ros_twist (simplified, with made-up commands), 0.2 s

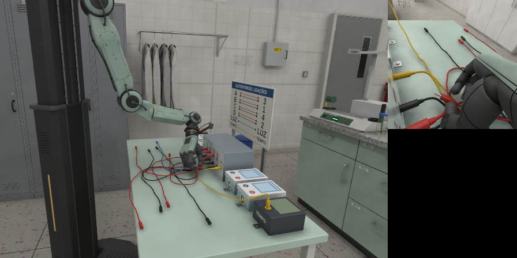R 489 117 31, 38 -14 -91, -34 -94 0, 9, tips 23 37 128, 24 76 131, 8 53 90, -13 48 79. Base. Camera 680 -1023 528, -18 95 -25, 98 20 3

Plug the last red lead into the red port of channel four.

twist: {linear: {x: 0.000, y: 0.000, z: 0.000}, angular: {x: 0.00, y: 0.00, z: 0.00}}
gripper: {position: 0.009}
thumb: {thumb_x: 0.000, thumb_y: 0.000, thumb_z: 0.000}
index: {index_x: 0.000, index_y: 0.000, index_z: 0.000}
middle: {middle_x: 0.000, middle_y: 0.000, middle_z: 0.000}
ring: {ring_x: 0.000, ring_y: 0.000, ring_z: 0.000}
cmd_vel: {linear: {x: 0.000, y: 0.000}, angular: {z: 0.00}}
